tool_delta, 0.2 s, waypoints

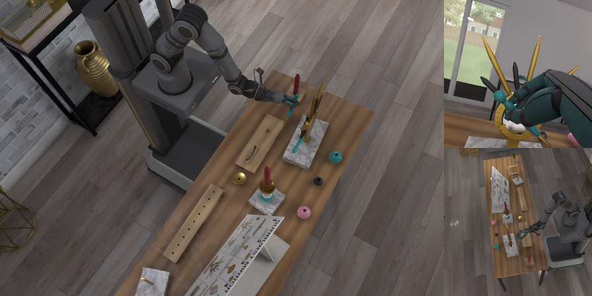R 149 1171 802, 75 65 6, 51 -52 -68, 9, tips 12 30 105, 18 52 106, 3 51 105. Base. Camera 2103, -9 88 47, 99 10 0

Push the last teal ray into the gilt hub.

R585503566509488485491t500505499i500499499m500498499 B500500500
